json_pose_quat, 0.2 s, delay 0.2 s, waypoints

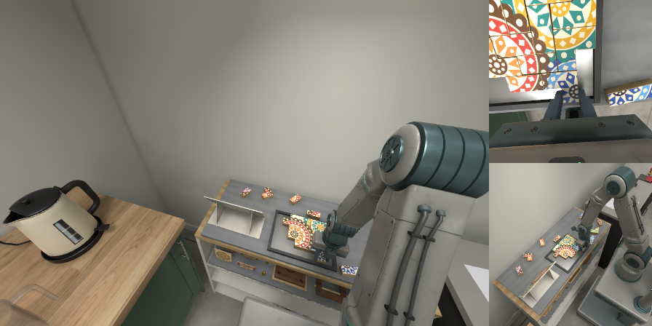R 388 -26 849, 0 0 -100, -3 -100 0, 28. Base. Camera 6 174 1555, 75 22 -62, 28 -96 0
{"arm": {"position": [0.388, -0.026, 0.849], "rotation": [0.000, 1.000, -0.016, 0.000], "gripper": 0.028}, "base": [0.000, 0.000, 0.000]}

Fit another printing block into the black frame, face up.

{"arm": {"rotation": [0.000, 1.000, -0.017, 0.000], "gripper": 0.036}}
